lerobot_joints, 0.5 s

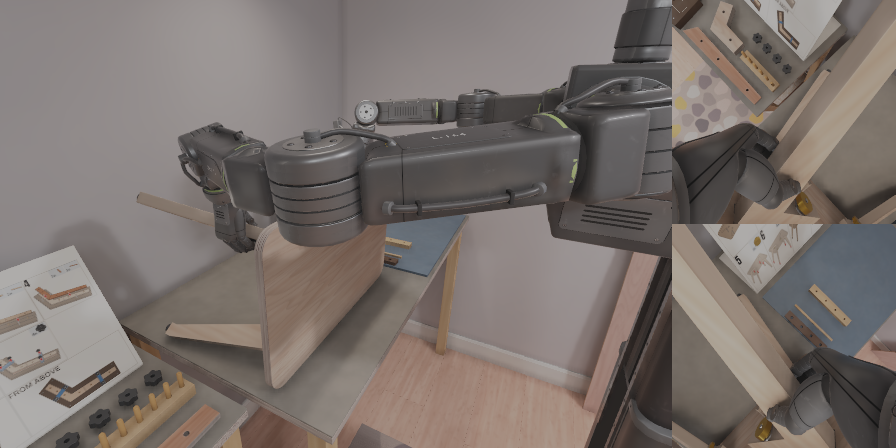R joints 83 40 -84 66 100 -79 113, 621 -198 312, 1 81 -58, 3 -58 -81, 18, tips 12 22 104, 16 52 105, 3 53 105, -11 53 102, -24 53 91. L joints 82 41 -83 67 99 -80 115, 619 200 314, 2 -82 -58, -2 -58 82, 18, tips 13 -25 104, 19 -55 106, 4 -55 105, -10 -56 102, -23 -55 92. Torso joints 851. Base. Camera 142 670 605, 47 -79 -39, -86 -51 -1
{"right_j1.pos": 82.5, "right_j2.pos": 40.1, "right_j3.pos": -84.1, "right_j4.pos": 65.9, "right_j5.pos": 99.6, "right_j6.pos": -79.5, "right_j7.pos": 113.0, "right_grip.pos": 22, "right_thumb_x.pos": 12.2, "right_thumb_y.pos": 22.5, "right_thumb_z.pos": 104.3, "right_index_x.pos": 16.0, "right_index_y.pos": 52.4, "right_index_z.pos": 105.0, "right_middle_x.pos": 2.6, "right_middle_y.pos": 52.9, "right_middle_z.pos": 105.1, "right_ring_x.pos": -11.0, "right_ring_y.pos": 53.1, "right_ring_z.pos": 101.9, "right_little_x.pos": -24.3, "right_little_y.pos": 52.9, "right_little_z.pos": 91.4, "left_j1.pos": 82.1, "left_j2.pos": 40.9, "left_j3.pos": -82.8, "left_j4.pos": 67.5, "left_j5.pos": 98.9, "left_j6.pos": -79.9, "left_j7.pos": 114.7, "left_grip.pos": 22, "left_thumb_x.pos": 13.1, "left_thumb_y.pos": -24.7, "left_thumb_z.pos": 104.1, "left_index_x.pos": 19.2, "left_index_y.pos": -54.6, "left_index_z.pos": 106.1, "left_middle_x.pos": 3.7, "left_middle_y.pos": -55.2, "left_middle_z.pos": 105.5, "left_ring_x.pos": -10.0, "left_ring_y.pos": -55.6, "left_ring_z.pos": 102.3, "left_little_x.pos": -22.9, "left_little_y.pos": -55.2, "left_little_z.pos": 91.8, "t1.pos": 850.6, "forward.pos": 0.0, "left.pos": 0.0, "turn_left.pos": 0.0}

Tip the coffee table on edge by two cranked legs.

{"right_j1.pos": 83.3, "right_j2.pos": 39.3, "right_j3.pos": -85.2, "right_j4.pos": 64.2, "right_j5.pos": 100.5, "right_j6.pos": -79.5, "right_j7.pos": 112.2, "right_grip.pos": 3, "right_thumb_x.pos": 20.1, "right_thumb_y.pos": 65.7, "right_thumb_z.pos": 79.1, "right_index_x.pos": 16.7, "right_index_y.pos": 29.7, "right_index_z.pos": 94.1, "right_middle_x.pos": 3.4, "right_middle_y.pos": 41.9, "right_middle_z.pos": 100.2, "right_ring_x.pos": -10.0, "right_ring_y.pos": 47.0, "right_ring_z.pos": 99.6, "right_little_x.pos": -23.8, "right_little_y.pos": 50.4, "right_little_z.pos": 90.8, "left_j1.pos": 83.3, "left_j2.pos": 40.3, "left_j3.pos": -84.4, "left_j4.pos": 66.1, "left_j5.pos": 100.1, "left_j6.pos": -79.7, "left_j7.pos": 114.1, "left_grip.pos": 3, "left_thumb_x.pos": 17.0, "left_thumb_y.pos": -64.8, "left_thumb_z.pos": 80.1, "left_index_x.pos": 16.9, "left_index_y.pos": -28.0, "left_index_z.pos": 93.6, "left_middle_x.pos": 3.7, "left_middle_y.pos": -40.7, "left_middle_z.pos": 99.8, "left_ring_x.pos": -9.8, "left_ring_y.pos": -49.6, "left_ring_z.pos": 100.3, "left_little_x.pos": -23.6, "left_little_y.pos": -51.3, "left_little_z.pos": 91.2, "t1.pos": 851.2, "forward.pos": 0.0, "left.pos": 0.1, "turn_left.pos": 0.0}
